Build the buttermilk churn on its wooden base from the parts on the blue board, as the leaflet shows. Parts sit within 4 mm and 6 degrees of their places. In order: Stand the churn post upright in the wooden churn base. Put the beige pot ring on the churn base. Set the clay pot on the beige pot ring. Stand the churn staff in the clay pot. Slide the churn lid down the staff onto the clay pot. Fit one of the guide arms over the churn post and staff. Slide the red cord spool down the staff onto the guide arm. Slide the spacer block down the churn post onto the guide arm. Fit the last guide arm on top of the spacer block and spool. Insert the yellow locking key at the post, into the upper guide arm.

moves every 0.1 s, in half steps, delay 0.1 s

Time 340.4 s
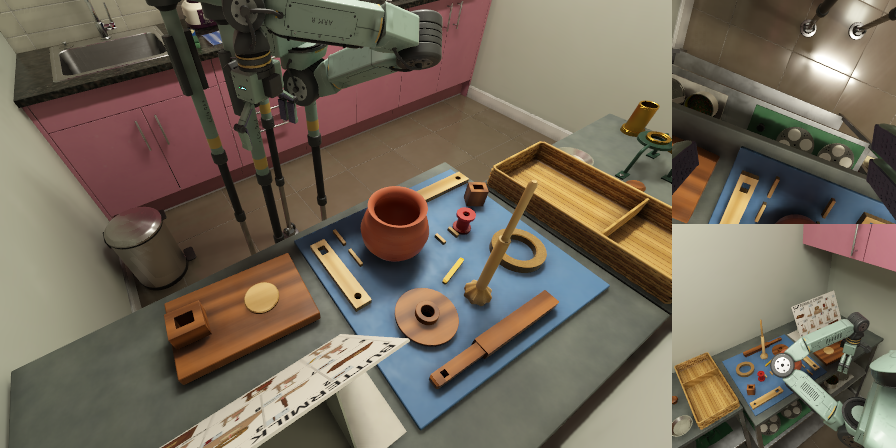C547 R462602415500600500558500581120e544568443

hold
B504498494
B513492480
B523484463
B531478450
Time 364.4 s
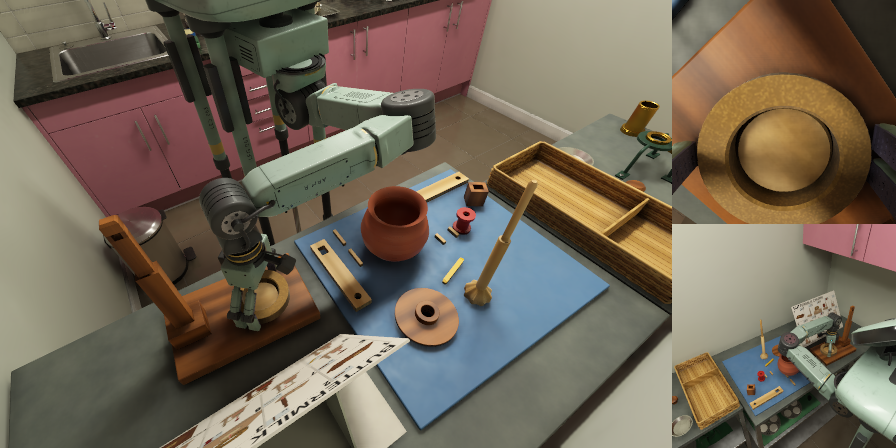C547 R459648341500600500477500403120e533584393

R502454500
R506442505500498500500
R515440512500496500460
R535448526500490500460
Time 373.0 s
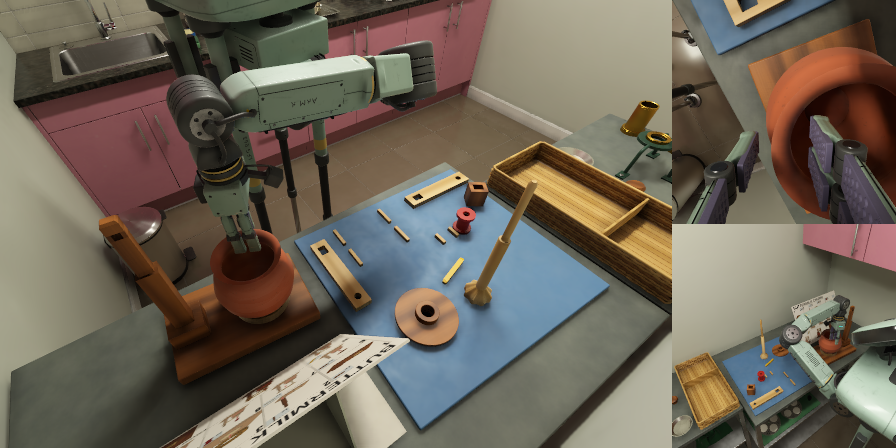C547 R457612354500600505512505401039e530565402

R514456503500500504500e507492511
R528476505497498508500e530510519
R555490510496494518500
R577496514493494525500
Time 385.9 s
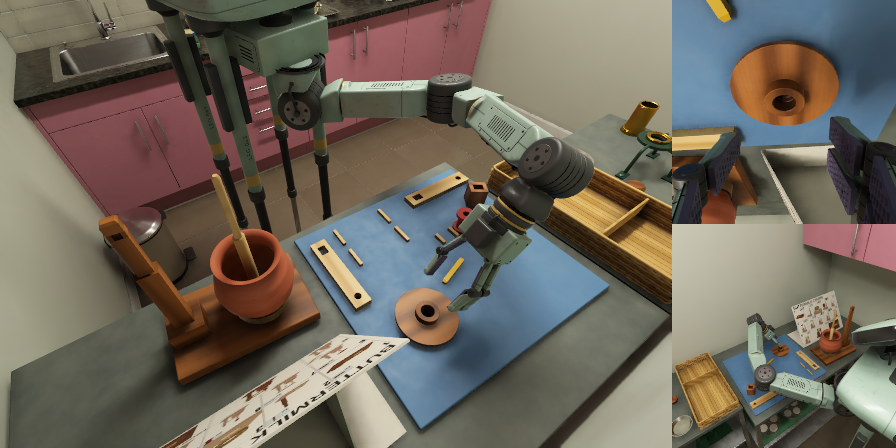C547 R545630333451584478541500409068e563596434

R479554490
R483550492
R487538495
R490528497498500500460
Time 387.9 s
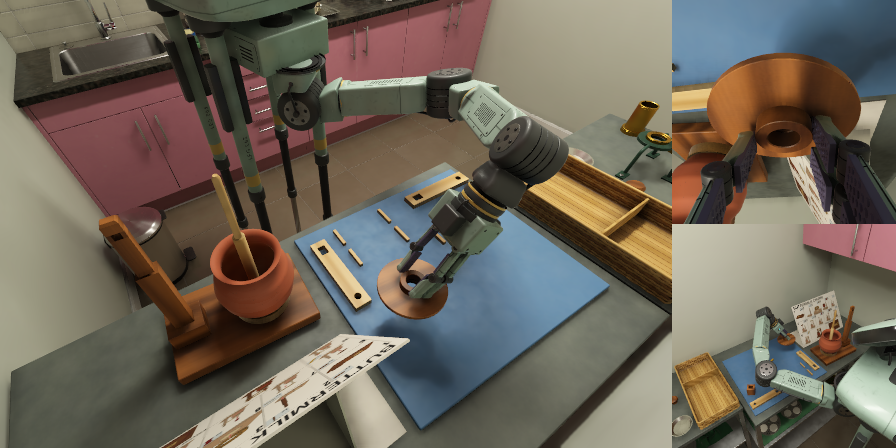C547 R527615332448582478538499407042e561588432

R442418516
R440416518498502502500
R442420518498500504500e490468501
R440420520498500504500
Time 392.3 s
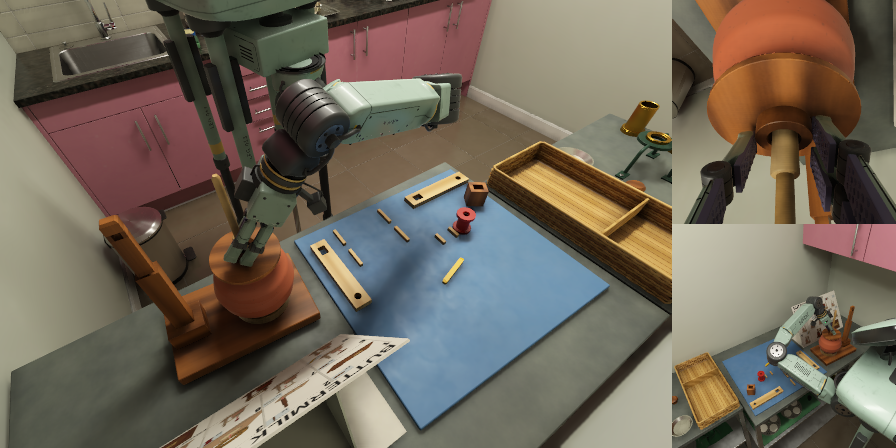C547 R459606341446584494512500401042e548583410

hold
hold
hold
hold
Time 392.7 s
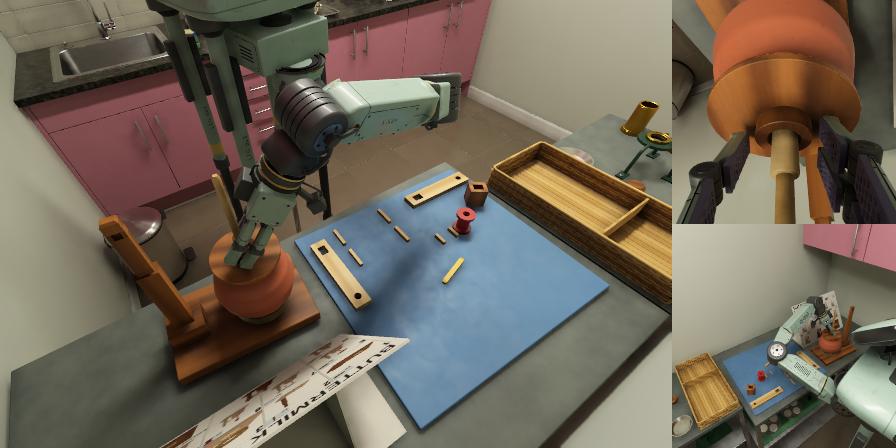C547 R459606341447584494512500401062e548583410

R502496500
R510478501
R522460502498500500497
R529452507498502500500
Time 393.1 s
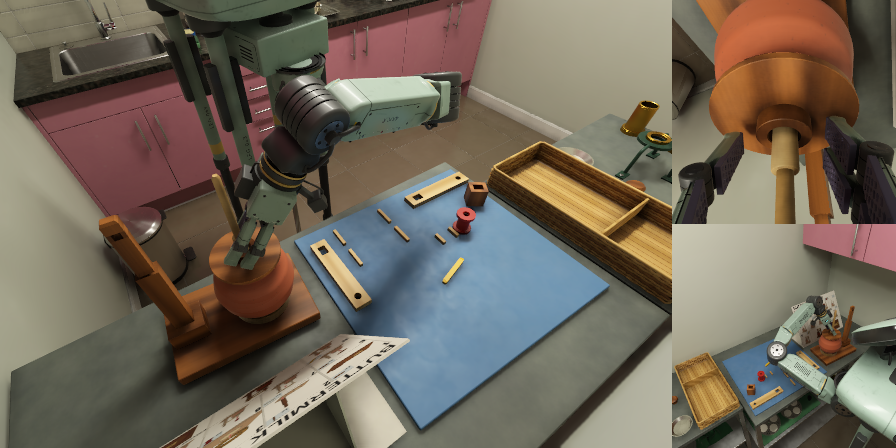C547 R461603341447584493512500401063e548581411

R533454512496506500500
R540474518490514497500
R543496529485520494500
R547512535481524494500e531530533
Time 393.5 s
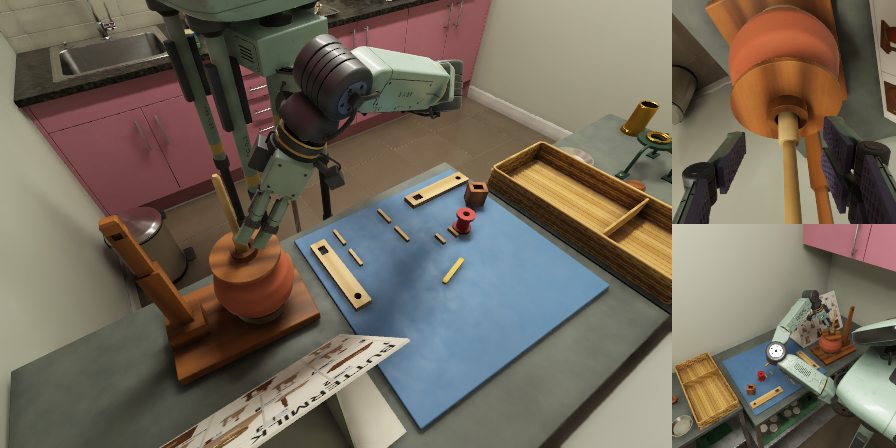C547 R468595343447585493507495400060e550580414

R548516537481526494500e532540536
R550518538479528492500
R552518540479530492500
R550518540481528492500
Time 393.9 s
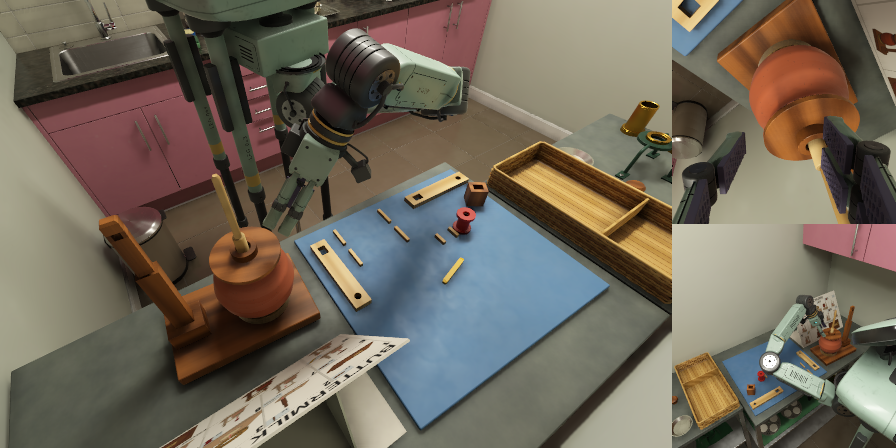C547 R480599353450586488484478404060e558589426

R550518538479528492500
R552518538479528492500
R550518540479528492500
R550518540479528492500
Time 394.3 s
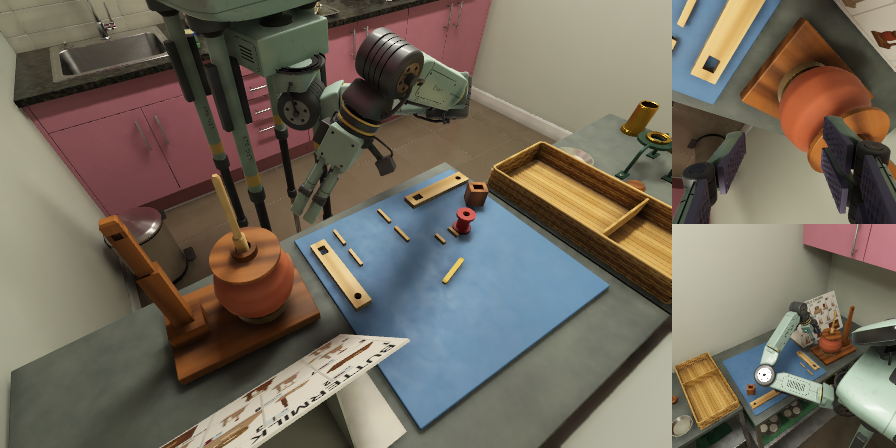C547 R491603361452587485463464414060e564598436

R550518540479528494500e514554542
R550518538481528494500
R550518538481528492500
R550516538479528492500e508524561
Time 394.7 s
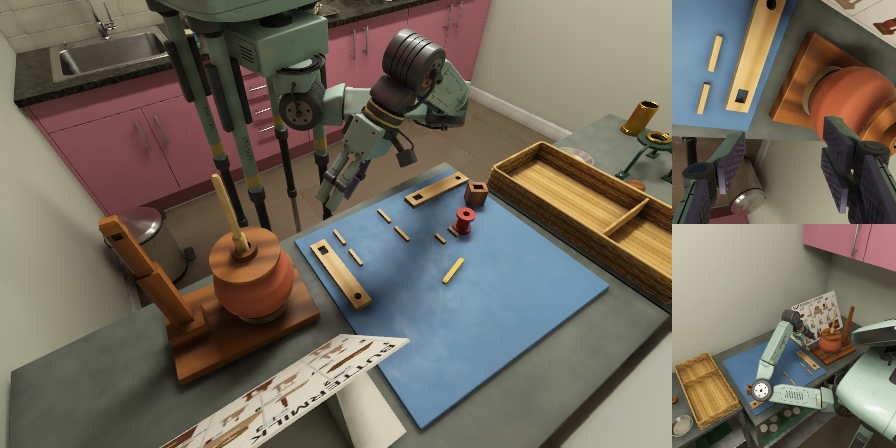C547 R503607370453586480444454432060e566609447

R550518540479528492500e506516571
R552518540479528492500e504512577
R552518540479528492500e500520572
R550516540479528492500e496512572
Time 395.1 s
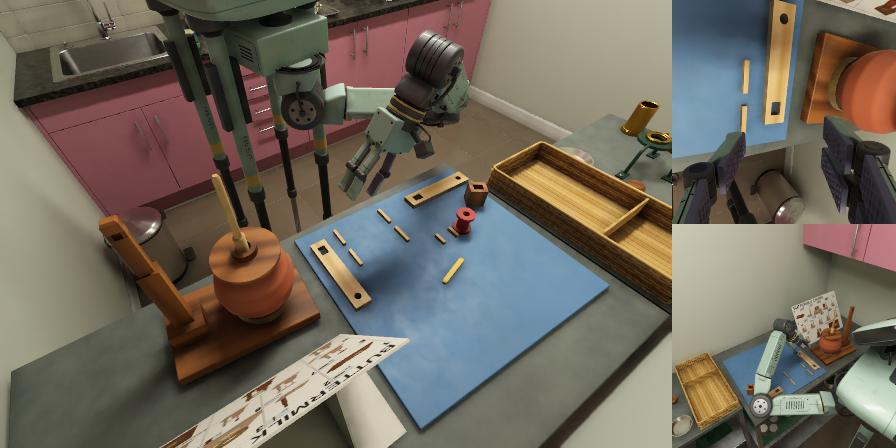C547 R512610378454585476430448451060e567612459

R548516537479528492500e493514564
R550518538479528492500e491518569
R550518538481528492500e489518563
R550518540479528492500e485514563
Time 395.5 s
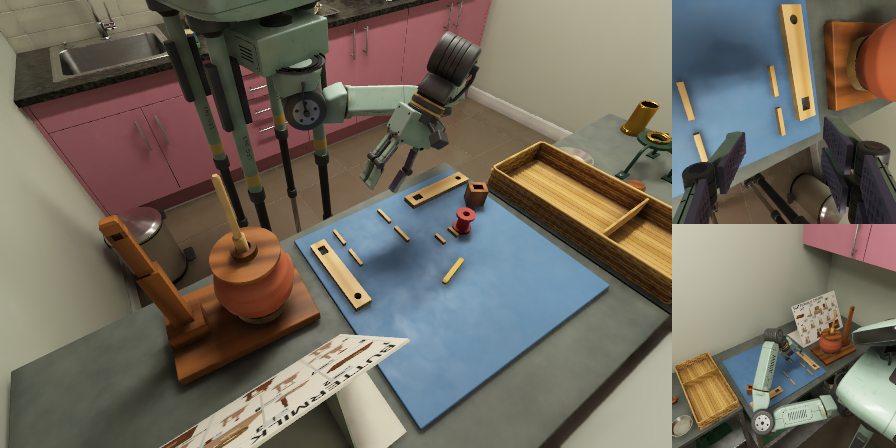C547 R525614387453584471418447479060e565618478

R550516540479528492500e483506567
R550516538479528492500e481506560
R550518538479528492500e480508556
R550518538479528492500e481502550
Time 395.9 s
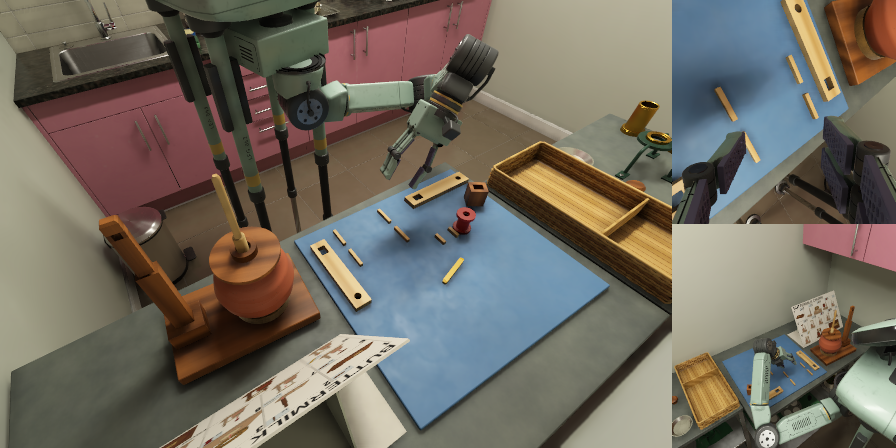C547 R535618395452582468414450503060e562619489

R552518540479530492500e481496548
R550516540479530492500e482504540
R550516540479528492500e479502542
R548518539479528494500e479490542
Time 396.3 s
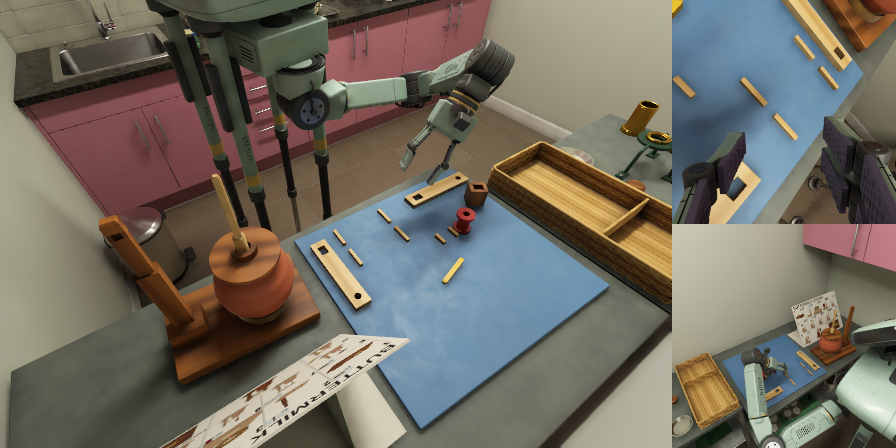C547 R547622405449578465415459533060e557620501

R550516540479528492500e482480538
R552518540479528492500e482478536
R550518538479528492500e485478529
R550518540479528492500e488478523
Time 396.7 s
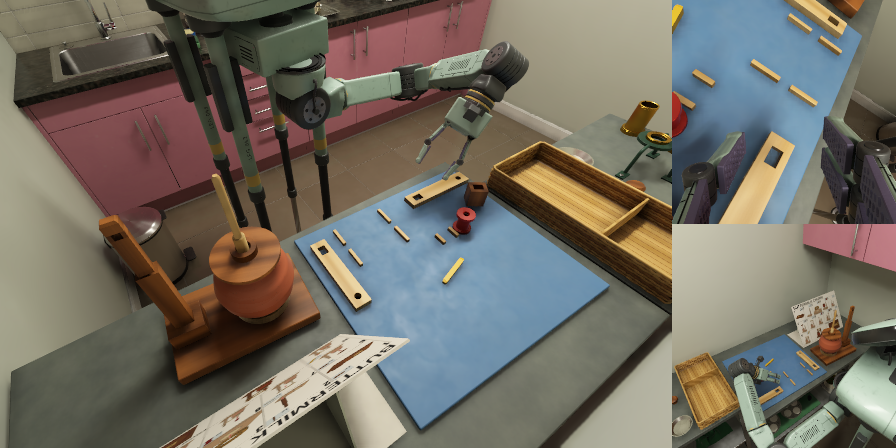C547 R557625412446576464421469553060e554618508

R550516540479528492500e490474519
R550516540479528492500e492470515
R550516540479528492500e495470510
R550518538479528492500e497468506
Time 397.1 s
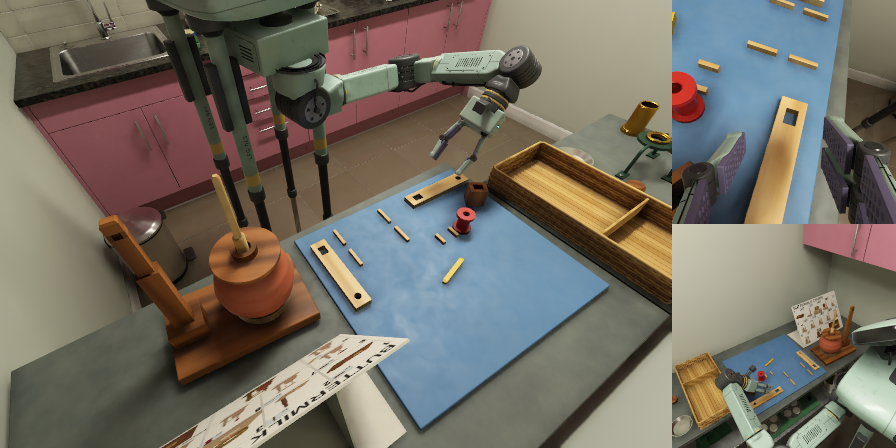C547 R569630422441572464435485575060e551611512

R545516533481526492500e500470500
R535512526485520492500e502476498
R524508519488514495500e502488498
R511504509
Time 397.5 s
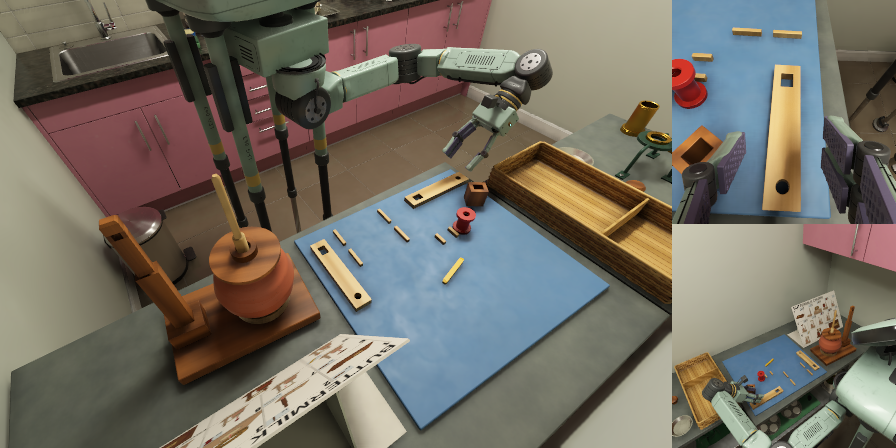C547 R578632429439570464448498585060e551606512

R504502502
hold
hold
R489522493
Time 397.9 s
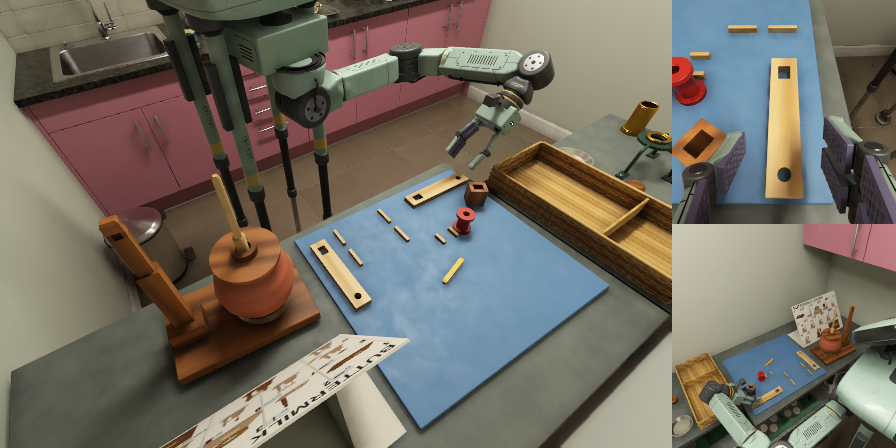C547 R579633430439570464450501587060e551606512

R477546487
R475552485500500498500
R477546488
R483536492
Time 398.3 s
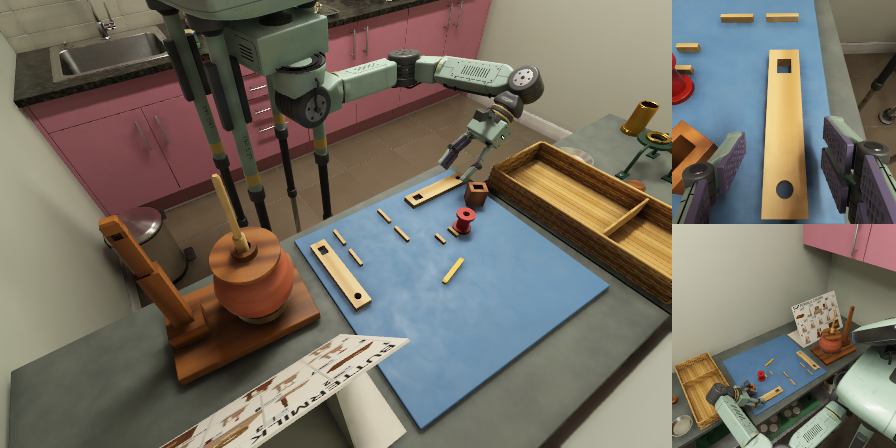C547 R574643427439571464450501587060e550612514

R489526493500498500460
R494514495502498500460
R496506498500500500460
R498502500500500500460
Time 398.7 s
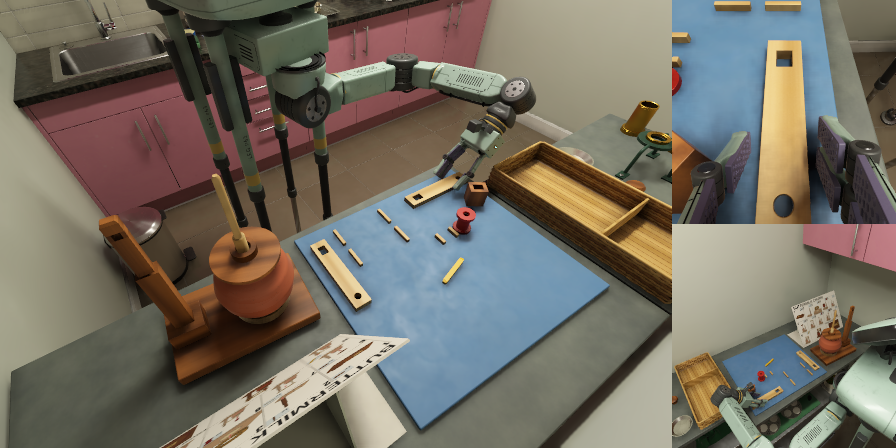C547 R573647426439571464450501586048e549614514

R500500500500500500460
R502500500500500500490
R500500500500500500490
R500500500500500500490
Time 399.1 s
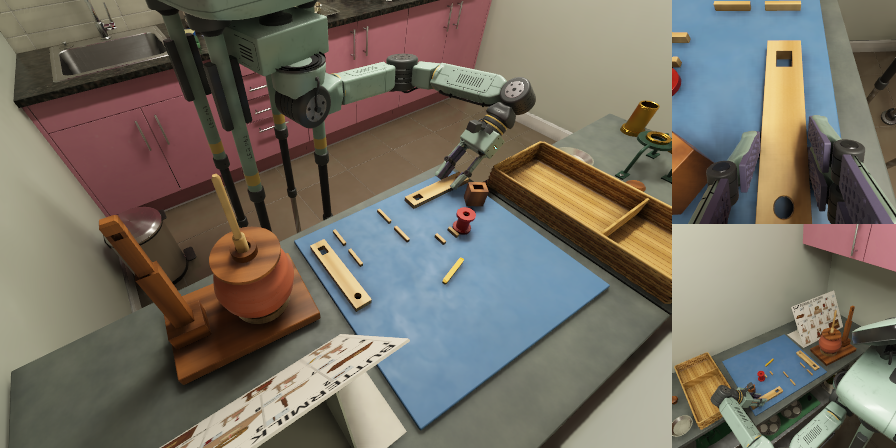C547 R573647426439571464450501586037e549614514

hold
R500500500
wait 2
R498478500
R496456498
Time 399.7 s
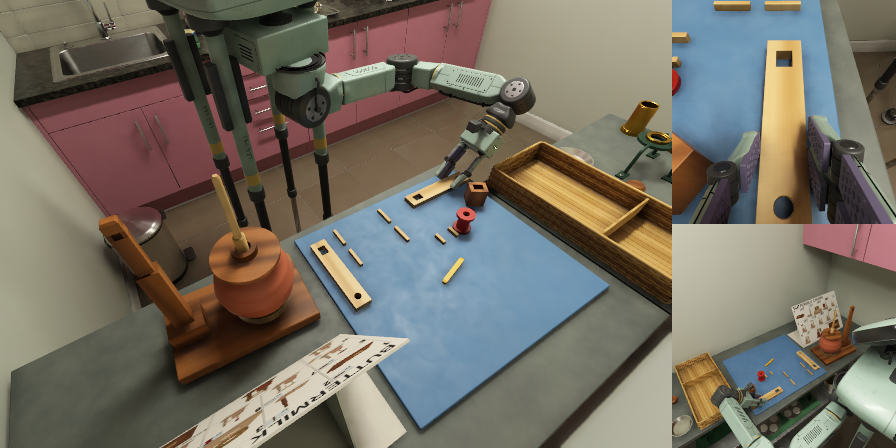C547 R572647426439571464450501586037e549614514

R487452493
R473458485e500476502
R454454475e502474502
R439446465500502502500e500472500
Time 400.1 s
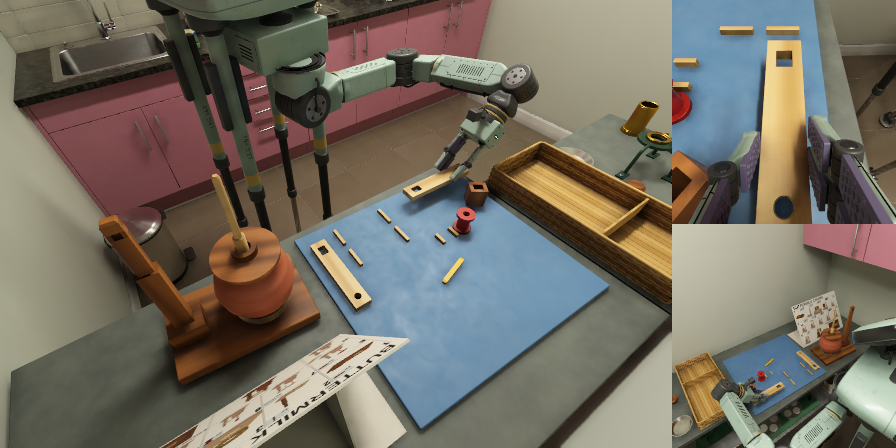C547 R569638424440571464450501586037e550610515

R432444459e502472496
R430442456e505468490
R430442456e505466488
R432444457500502502500e507472487
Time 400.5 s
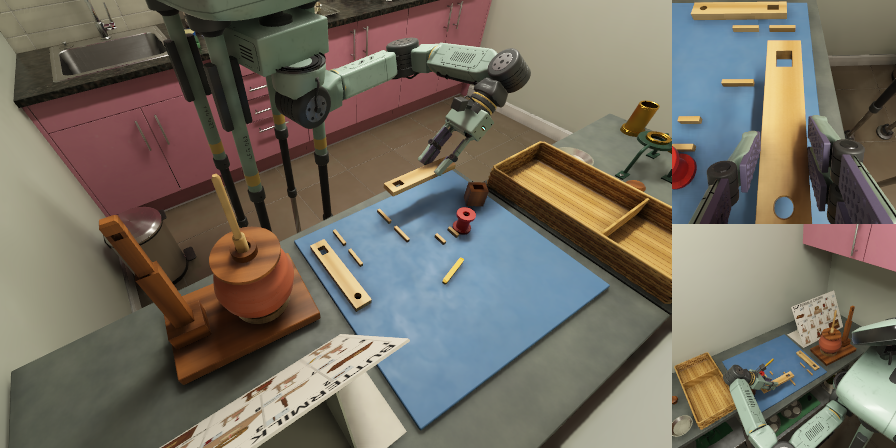C547 R555626415439571465451500587037e550602514

R428440454e510464479
R430442454500502504500e511462477
R430442454498502504500
R430442454498504502500
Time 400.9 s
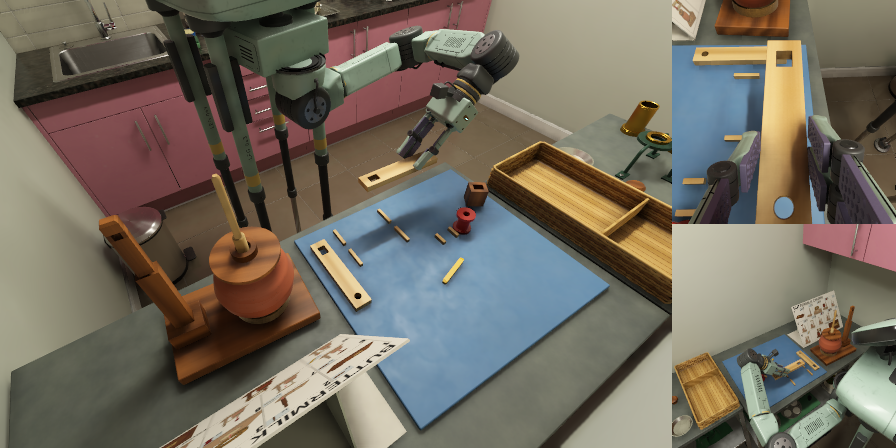C547 R537611404438571466452499588037e553592508

R432444455
R430444454500502502500e510454459
R430442454500502502500e509452453
R431442452500504502500e507452450
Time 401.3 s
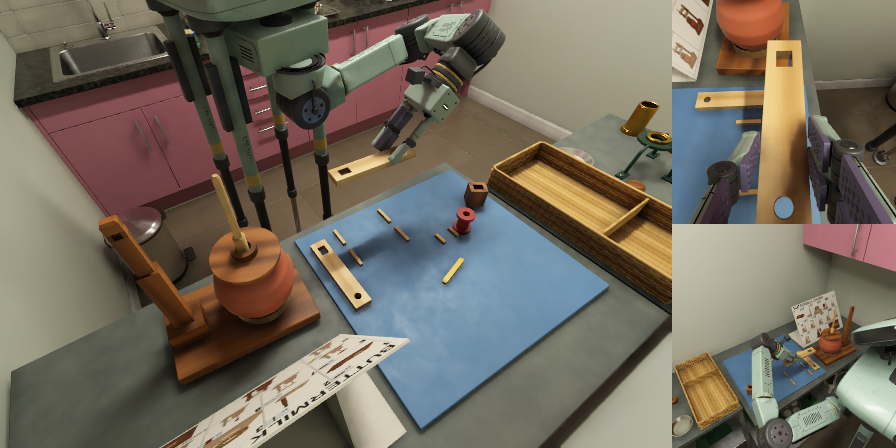C547 R522599394437571468454499589037e555582498

R431442452e506452448
R432444455498502502500
R432442455498502502500e513478433
R430442454500502502500e521494420
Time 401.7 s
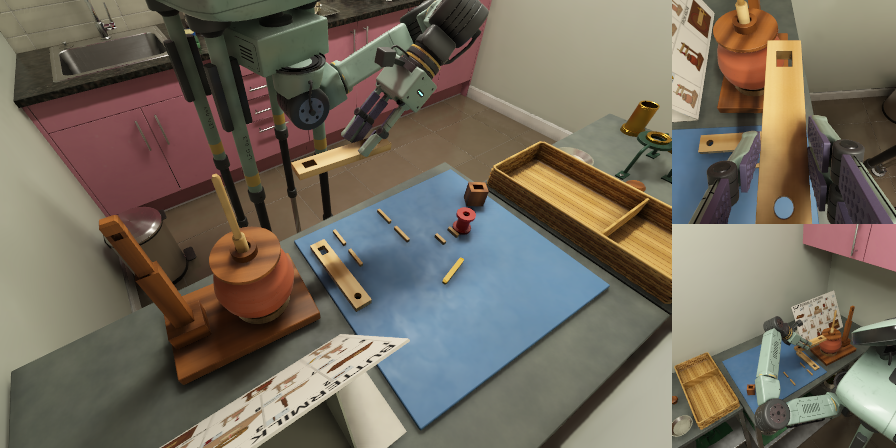C547 R507586384436570469456499590037e557573485

R429444452500504502500e520494412
R431446452e512490409
R430446454500502502500e506492408
R429446452e503498396
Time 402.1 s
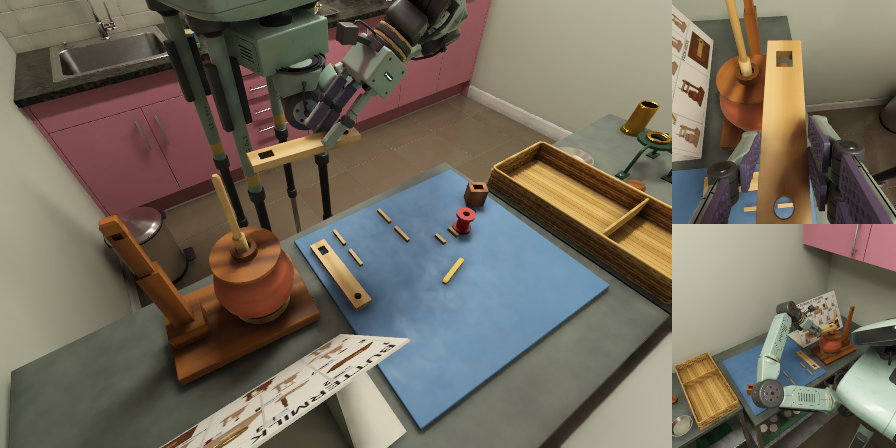C547 R493575375435570471458499591037e559571470

R429450448e495496395
R427452446498502502500e485494392
R427458446e478500385
R426464442e470504384
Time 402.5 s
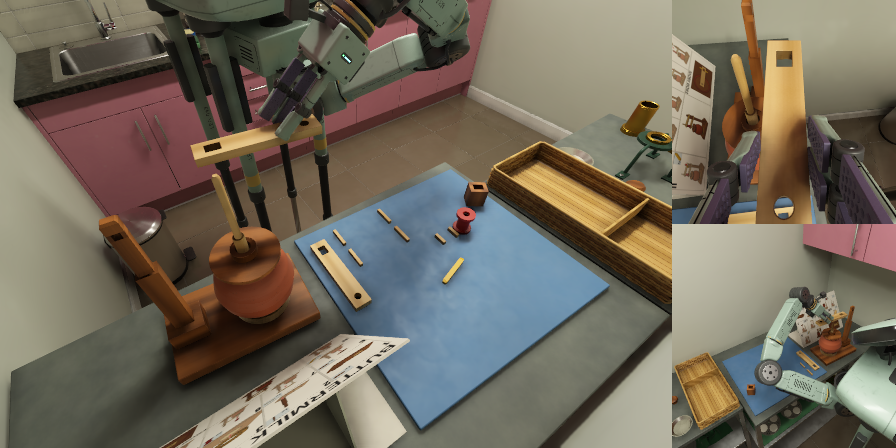C547 R478564364434570472459498591037e558569446

R428476436498498500500e461502391
R429486432498496500500e456498403
R435500431498494498500e455506411
R445512432e458506427
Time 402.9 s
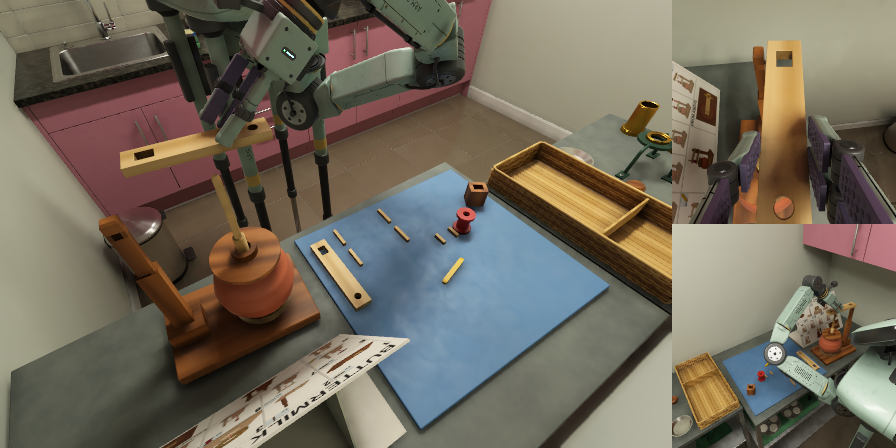C547 R460558348435570471458499591037e546569417

R460516445498496500500e468500456
R476514463498496500500
R488508481
hold
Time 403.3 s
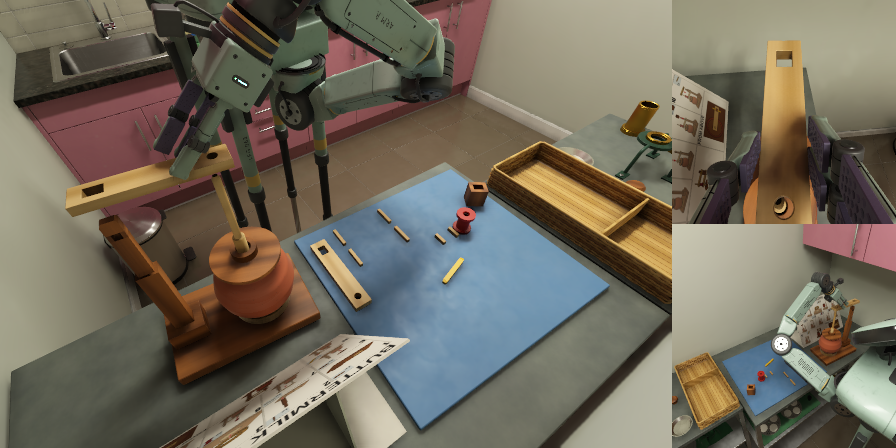C547 R451561337436571469456499590037e541569410

hold
hold
hold
hold
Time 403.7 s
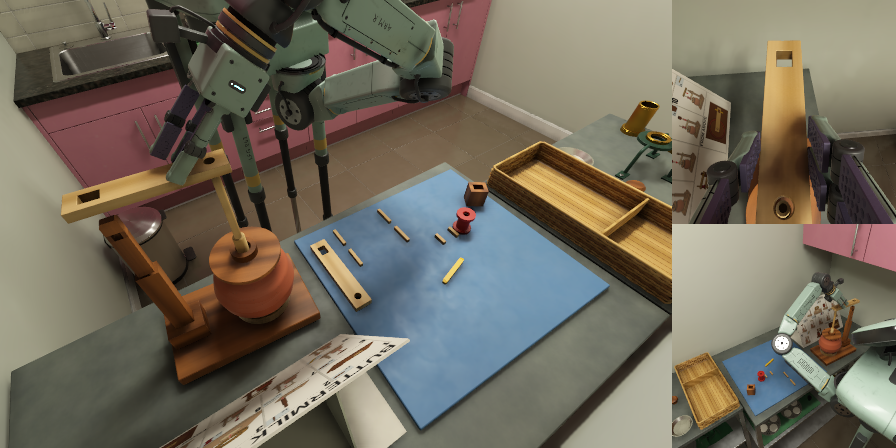C547 R451561337437571469456500590037e541569410

R502508500
R502516500
R502522498
R500522500
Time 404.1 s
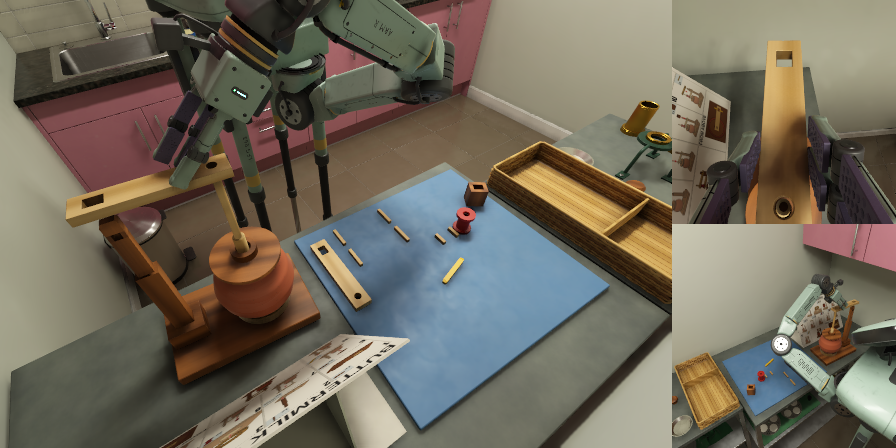C547 R451564337437571469456500590037e542570410

R500522500
R500522500
R500524500
R500528500
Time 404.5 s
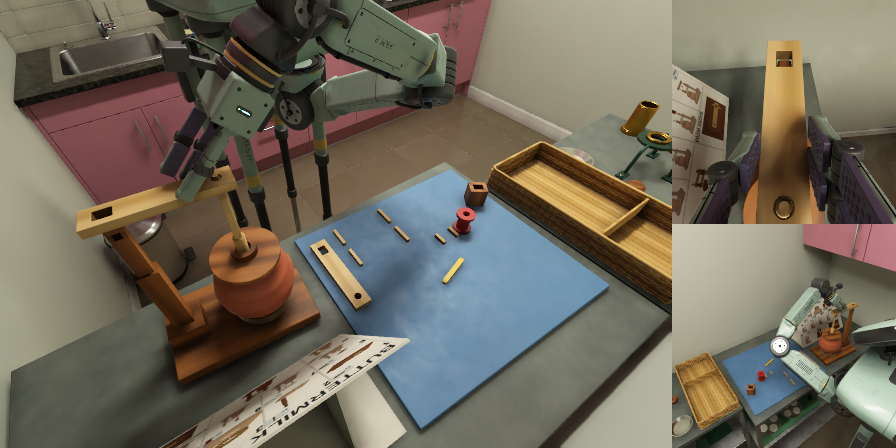C547 R451569337437571469456500590037e544574411

R500540500
R500552500
R502558500
R502556500
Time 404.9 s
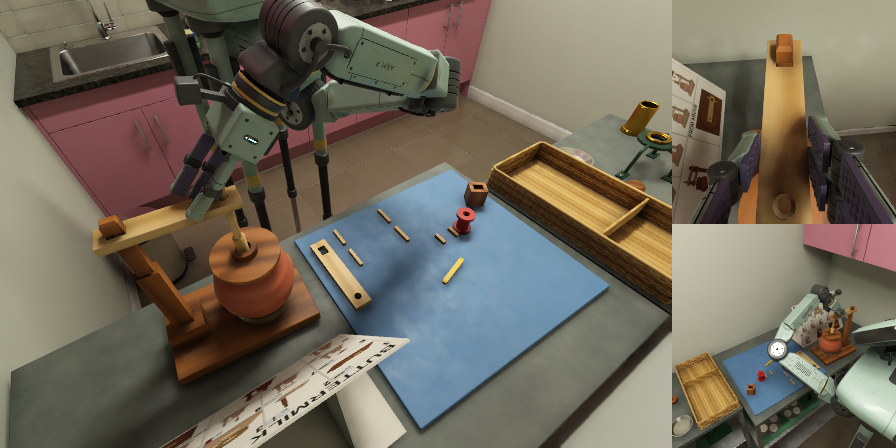C547 R451580337437571468456500590037e548579412

R500556502
R500552502500500498500
R500542500
R500528500
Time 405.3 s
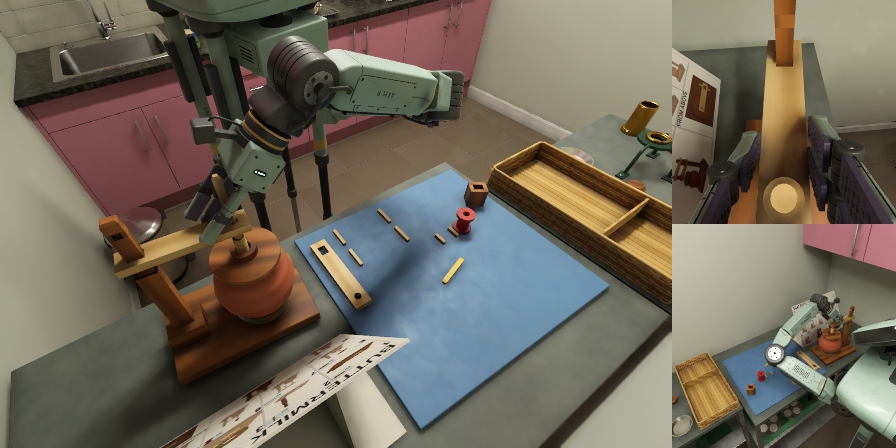C547 R451591337437571469456500590037e550584413

R500522500
R500516500
R500510500
hold
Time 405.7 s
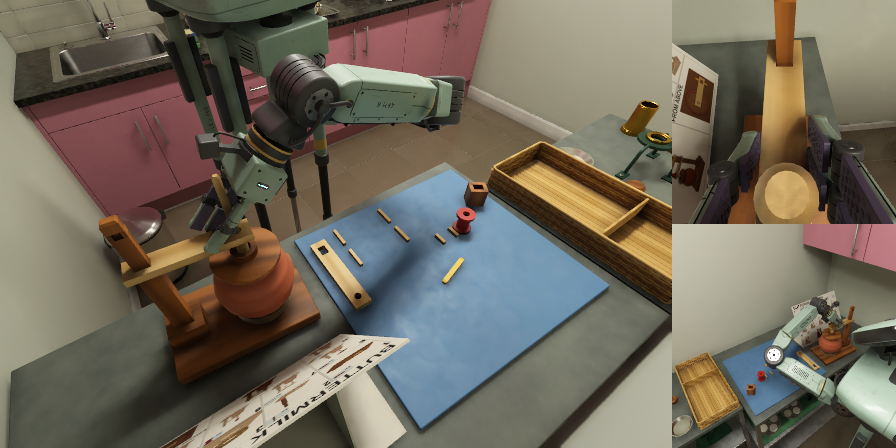C547 R451595337437571469456500590037e551586413

hold
R500502500500500500521
R500500500
hold
hold
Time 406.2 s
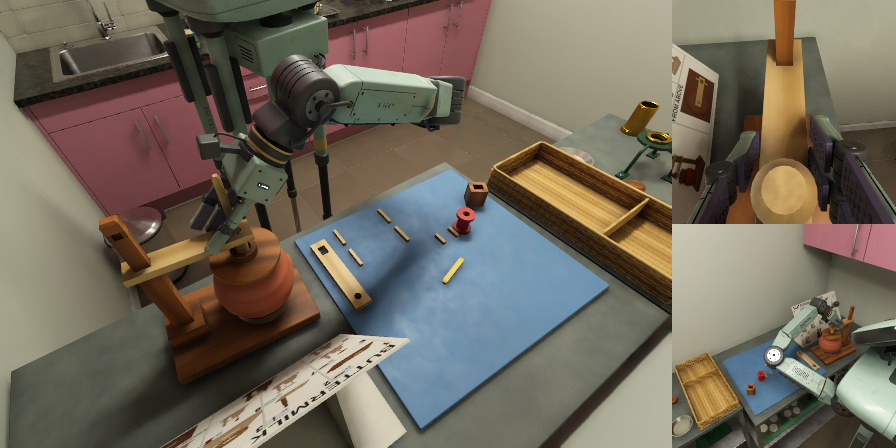C547 R451595337437571469456500590045e551586413

hold
R502496500
R513482505
R525464513500500500510
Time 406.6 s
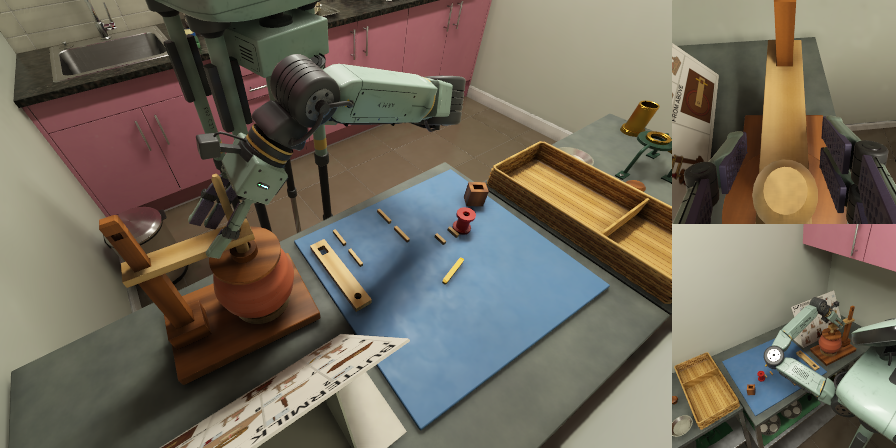C547 R452594337437571469456500590058e551586413

R534456518502498500500
R538458518506494503500
R540478518512488505500
R542500519517482508500
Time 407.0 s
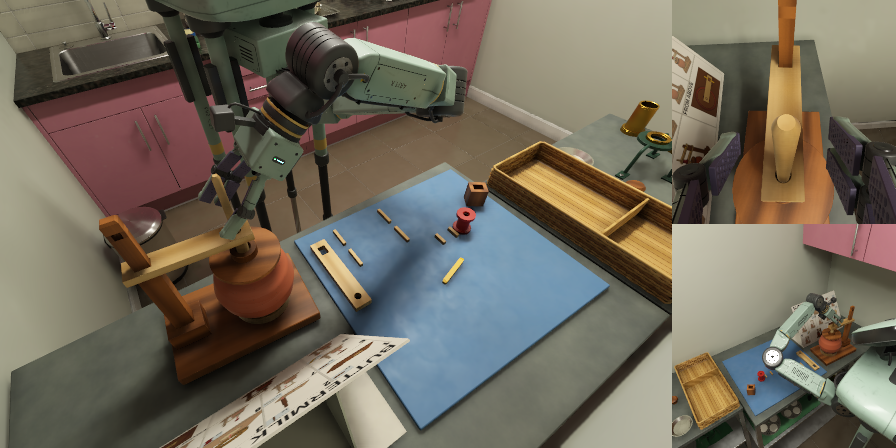C547 R460585341437571468453497588068e554583419

R546514519521478510500
R546518519521476510500
R548520519523474511500
R548520521525476511500
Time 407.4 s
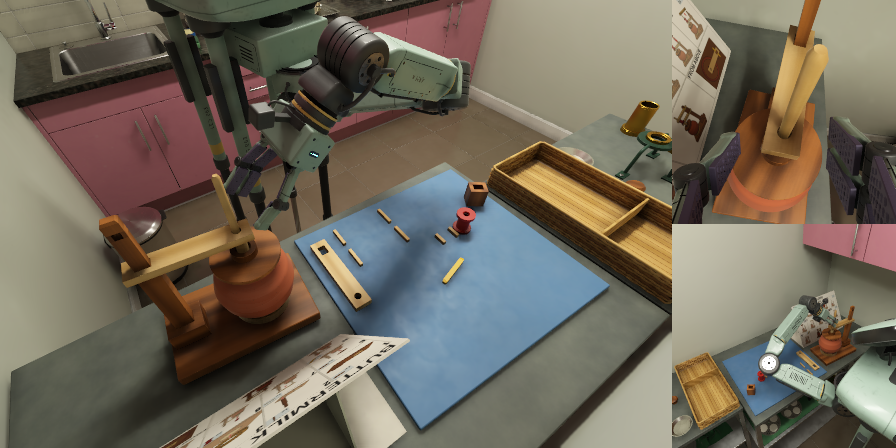C547 R470588345437571468439480577068e559586429

R548520519525476511500
R548518519523474511500
R548520519523474511500
R548520519523476511500
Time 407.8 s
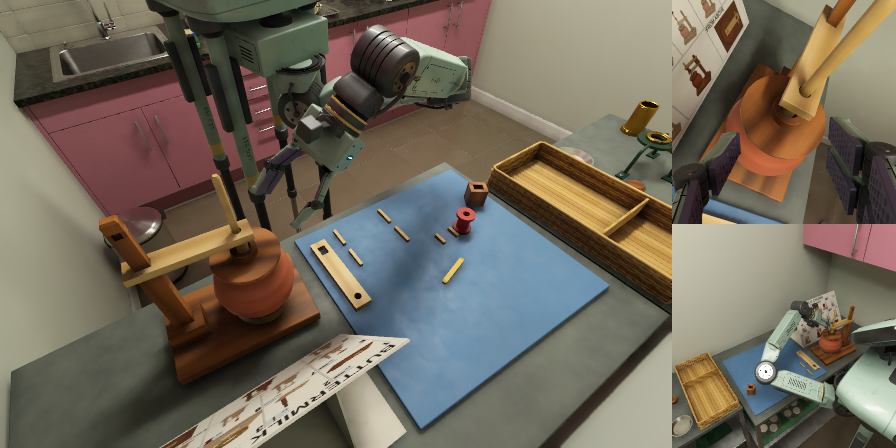C547 R479592349437571469429464561068e562587436

R550520519523474511500
R548518521523474511500
R548518521525476511500
R548520519525476511500
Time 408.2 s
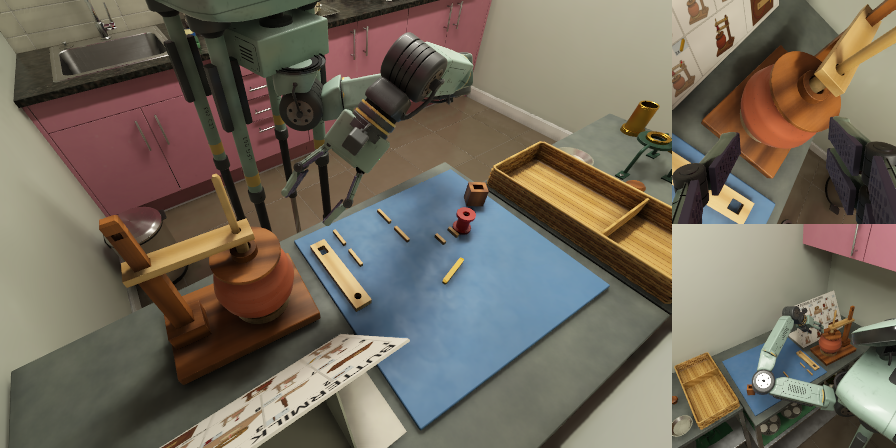C547 R491597354437571469423447535068e565589449

R548520519523474511500
R550518519523474509500
R550518521523474511500
R548520519523474511500
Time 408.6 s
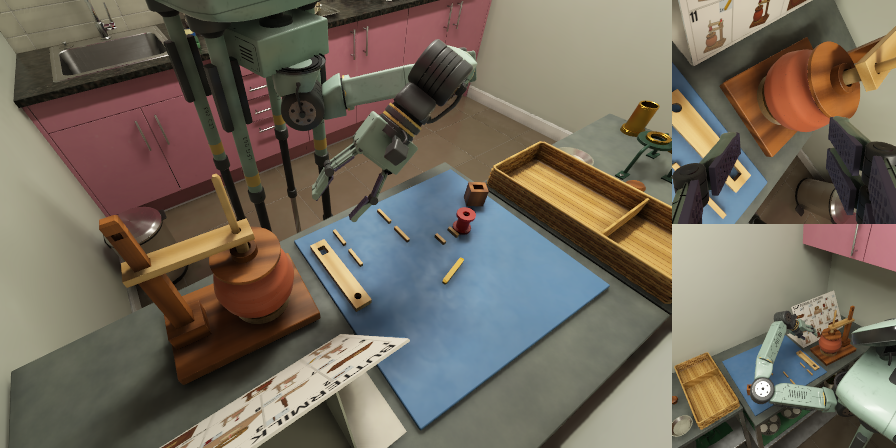C547 R502601358437572470423437510068e566590459

R546520519523476511500
R548520519523476511500
R548520519525474511500
R548520521525474511500
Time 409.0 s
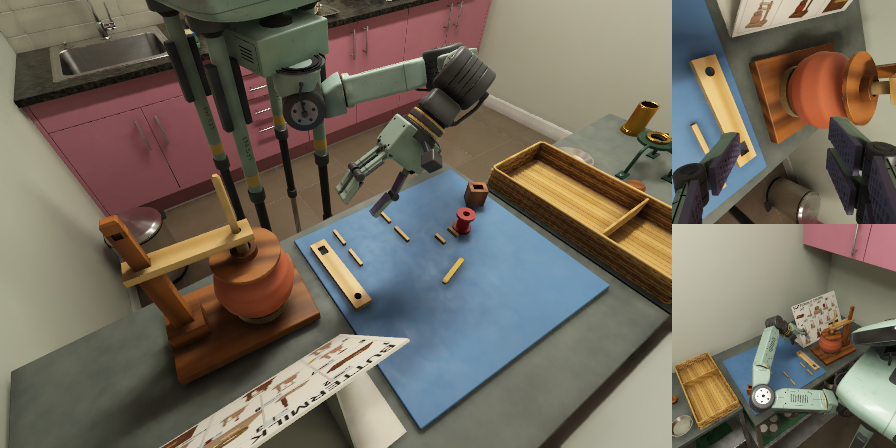C547 R511605362437571470429431487068e566590465

R548518521523476509500
R548518519523476509500
R548518519523474511500
R550520519523474511500
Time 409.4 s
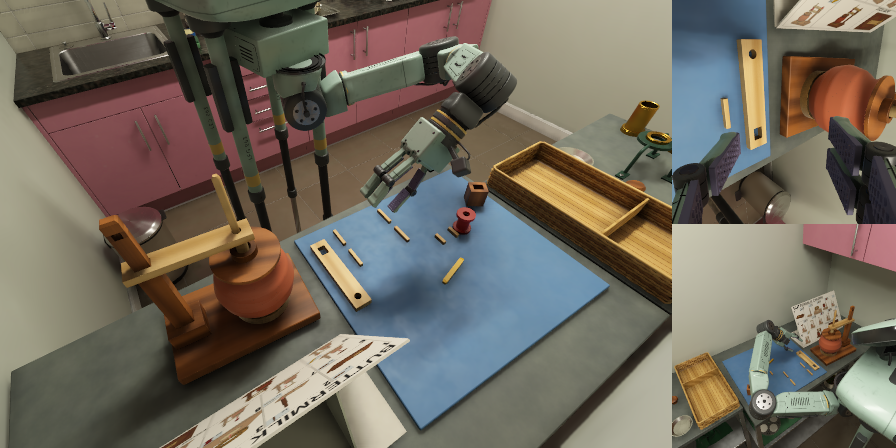C547 R522609367437572471439431461068e565589472

R548520519523474511500
R548520519523474511500
R548518519523476511500
R550518521525474511500
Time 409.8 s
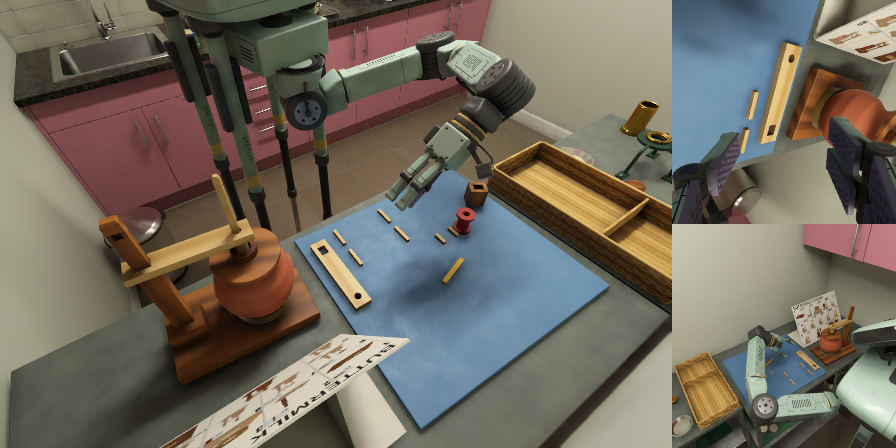C547 R533613371437571470455435439068e564588477

R548520521523474511500
R548520519523474511500
R548520519523474511500
R548518519523476511500
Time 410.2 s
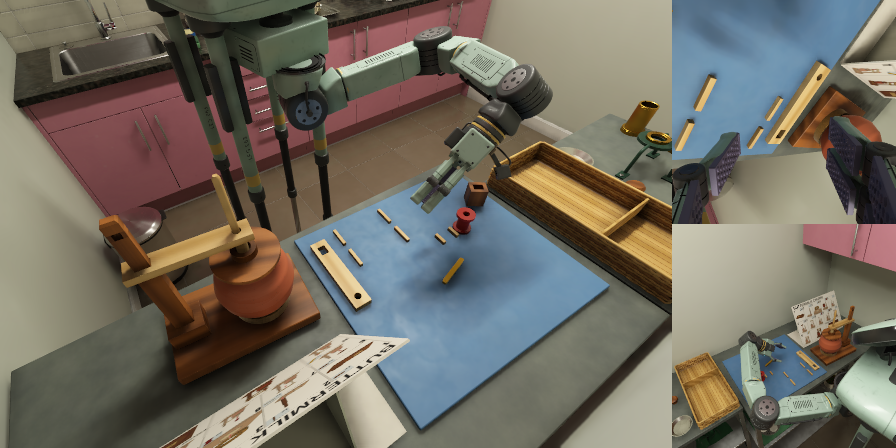C547 R545618376436571471477446419068e562587481

R548518519523476511500
R550520521525474509500
R550520521525474509500
R548518519523474511500
